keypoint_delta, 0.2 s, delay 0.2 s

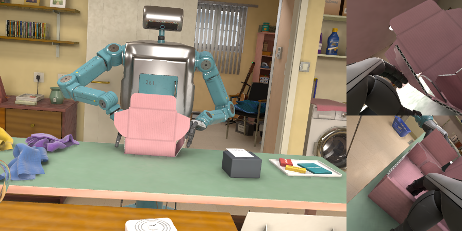R -166 443 1578, -2 100 -5, 100 2 2, 90, tips 15 -6 125, 21 99 125, 4 99 125. L 99 397 1574, -29 72 -63, 11 68 72, 60, tips 15 -9 124, 21 -84 126, 4 -85 125. Base. Camera 460, 1 18 98, 100 -8 0

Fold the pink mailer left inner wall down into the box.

R503509499488497503497505502t500500500i500500500m498509500 L472490493499500497472487504t500500500i501499499m500500500 B500500500
